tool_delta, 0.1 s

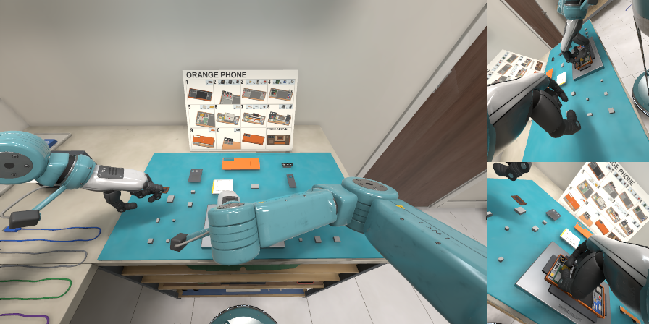R -46 429 198, -9 100 0, -1 0 100, 2, tips 18 34 106, 18 57 107, 7 44 67. L -246 372 214, 0 100 0, -90 0 -43, 13, tips 18 -27 106, 17 -67 108, 7 -43 74. Base. Head 0 46. Camera 467, 0 72 70, 100 0 0

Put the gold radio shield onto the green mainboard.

R500500502500500500498t500502499i500497499m500500500 L500500500t500500500i500499499m500500500
